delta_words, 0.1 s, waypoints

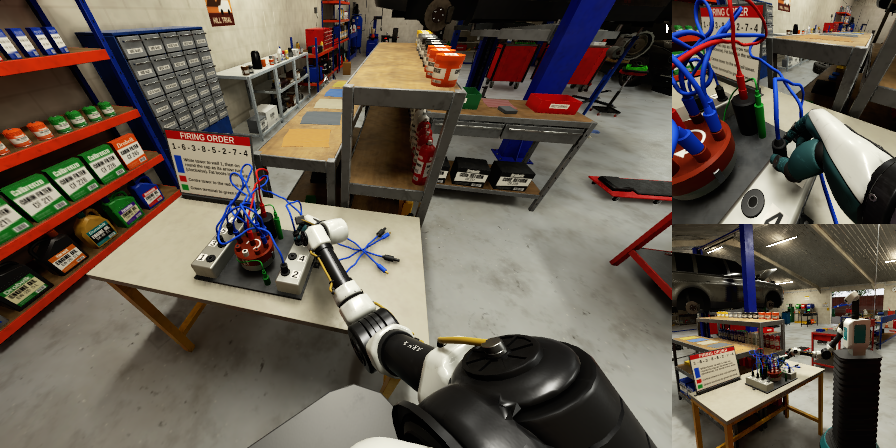R -141 612 609, -59 80 7, -7 -14 99, 6, tips 20 33 124, 15 63 125, 6 45 63, -10 43 56, -22 42 51. Base. Head -30 42. Camera 725, 0 67 74, 100 0 0

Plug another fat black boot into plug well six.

R right 4 down 19 near 4 tipnear 1 ccw 3 tipright 1 close 6t498538480i510456472r500499500l500500500 B500500500 E501500
